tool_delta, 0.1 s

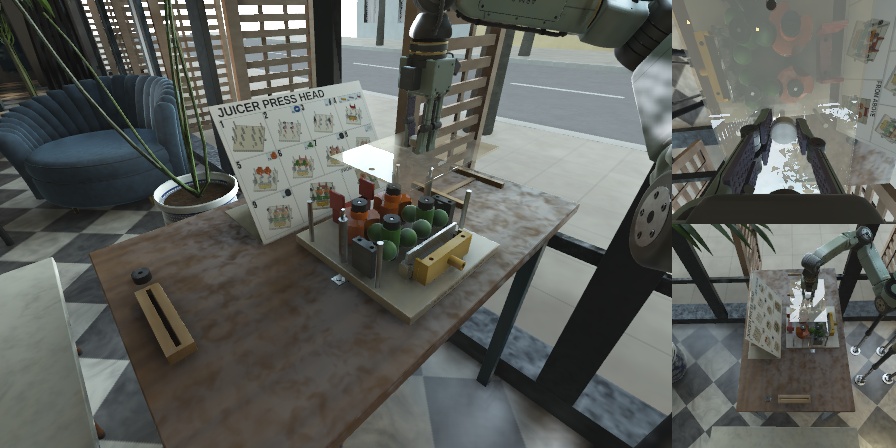R 158 216 637, 1 100 1, -57 0 82, 30. Base. Camera 422, -1 54 84, 100 1 0

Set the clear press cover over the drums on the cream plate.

R534492506501501499491
